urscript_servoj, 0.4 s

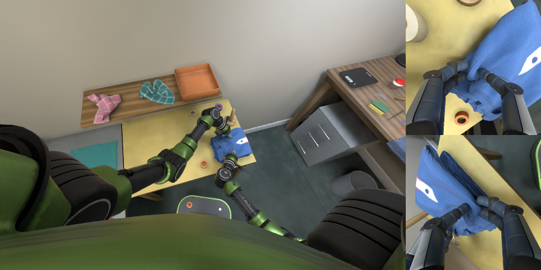R joints -42 -20 98 -72 -59 -85, 414 -116 74, 46 -12 -88, -82 33 -47, 12, tips 0 -15 143, 12 15 145, -12 15 145. L joints -22 22 61 44 -78 77, 555 -64 80, 14 -12 -98, -41 -91 5, 18, tips 0 18 145, 12 -18 147, -12 -17 147. Torso joints 750. Base. Camera 96 7 956, 45 6 -89, 13 -99 0
servoj([-0.7344, -0.3536, 1.7120, -1.2533, -1.0314, -1.4883]) # right
rq_move(230) # right
set_thumb([0.000, -0.015, 0.143]) # right
set_index([0.012, 0.015, 0.145]) # right
set_middle([-0.012, 0.015, 0.145]) # right
servoj([-0.3891, 0.3838, 1.0566, 0.7743, -1.3628, 1.3450]) # left
rq_move(219) # left
set_thumb([0.000, 0.018, 0.145]) # left
set_index([0.012, -0.018, 0.147]) # left
set_middle([-0.012, -0.017, 0.147]) # left
set_torso([0.750])
set_base([0.000, 0.000, 0.0000])

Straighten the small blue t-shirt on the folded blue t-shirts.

servoj([-0.7283, -0.3522, 1.7131, -1.2523, -1.0268, -1.4930]) # right
rq_move(255) # right
set_thumb([0.000, 0.000, 0.138]) # right
set_index([0.012, 0.002, 0.141]) # right
set_middle([-0.012, 0.002, 0.141]) # right
servoj([-0.3901, 0.3841, 1.0568, 0.7742, -1.3625, 1.3461]) # left
rq_move(249) # left
set_thumb([0.000, 0.007, 0.142]) # left
set_index([0.012, -0.008, 0.144]) # left
set_middle([-0.012, -0.007, 0.144]) # left
set_base([0.000, 0.000, -0.0006])
